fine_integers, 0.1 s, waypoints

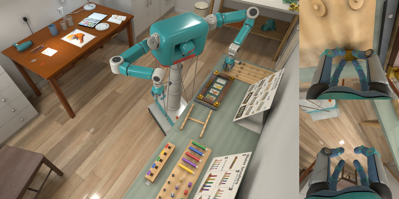R 367 -394 161, -1 -1 -100, 60 -80 0, 36, tips 0 -25 123, 25 0 123, 0 25 123, -25 0 123. L 275 359 26, 0 -1 -100, 89 -45 0, 25, tips 0 18 122, 21 0 122, 0 -20 123, -20 0 123. Base. Camera 1181 -839 1246, -58 27 -77, 47 88 -4
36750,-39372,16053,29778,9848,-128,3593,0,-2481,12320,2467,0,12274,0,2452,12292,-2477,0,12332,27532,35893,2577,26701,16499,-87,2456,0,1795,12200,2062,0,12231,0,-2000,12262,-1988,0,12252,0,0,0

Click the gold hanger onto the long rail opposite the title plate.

36719,-39414,16071,29776,9846,-130,3631,0,-2501,12327,2499,0,12284,0,2487,12282,-2472,0,12274,27536,35920,2870,26623,16621,-94,1044,0,894,11802,613,0,11581,0,-498,11562,-481,0,11552,32,2,-1
